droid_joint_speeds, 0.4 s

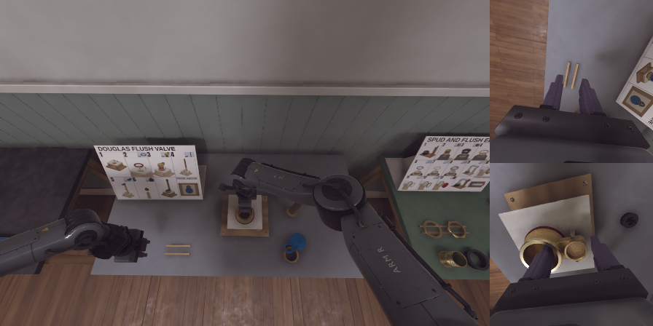R joints 68 -3 -115 53 -58 -4 -119, 482 0 113, 0 0 -100, 100 -1 0, 68. L joints 70 73 -113 118 -54 -24 39, 288 363 188, 0 0 -100, 100 0 0, 32. Torso joints 786. Base. Head 0 62. Camera 224 0 961, 47 0 -88, 0 -100 0

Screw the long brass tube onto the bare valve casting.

[0.09, 0.07, 0.05, 0.18, -0.07, -0.03, 0.07, 0.27, 0.00, 0.00, 0.00, 0.00, 0.00, 0.00, 0.00, 0.66, 0.000, 0.000, 0.000, 0.000, 0.00, 0.00]
